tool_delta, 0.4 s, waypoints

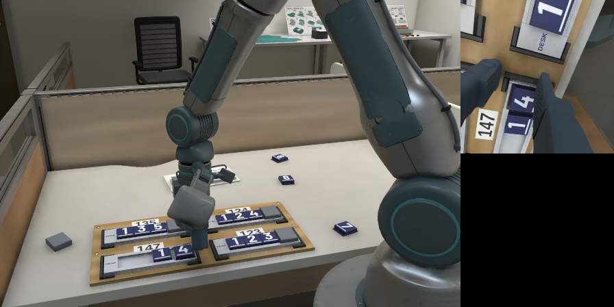R -65 493 727, 3 99 -10, 25 -10 -96, 43. Base. Camera 532, 0 38 93, 100 0 0

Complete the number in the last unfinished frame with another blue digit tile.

R497488505500500500500 B500500500
